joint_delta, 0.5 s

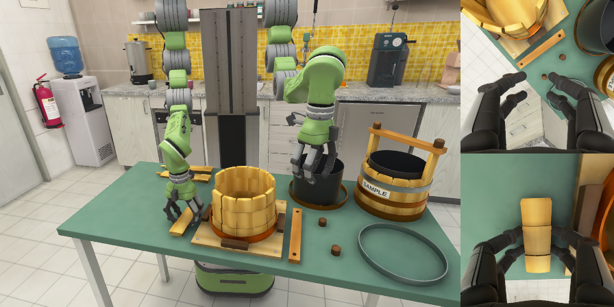R joints -10 4 25 56 32 -102 -37, 501 -121 816, 0 0 -100, 19 98 0, 40, tips 18 -28 146, 18 28 146, -18 28 146, -18 -28 146. L joints 6 18 36 60 118 150 63, 584 252 1036, 0 0 -100, -66 75 0, 34, tips 19 25 147, 18 -25 147, -18 -25 147, -18 25 147. Torso joints 843. Base. Camera 1169 96 1370, -90 -8 -43, -7 100 -4

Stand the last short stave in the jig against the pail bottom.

R502463562535551408545484t500509498i500487497m500488497r500514497 L478387553601500537507501t500500500i500500500m500500500r500500500 B500500500
